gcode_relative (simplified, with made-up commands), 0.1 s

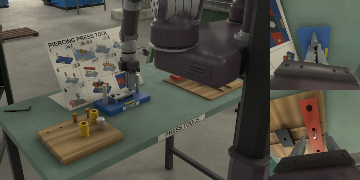R 451 -406 42, 0 0 -100, 100 -7 0, 64. L 464 -12 45, -3 1 -100, -96 28 3, 12. Base. Camera -466 813 594, 67 -61 -42, -68 -73 -2

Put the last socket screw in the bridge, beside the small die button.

T2 G91 G1 X-0.1 Y0.0 Z-0.4 A0.0 B0.0 C0.0 S0.3
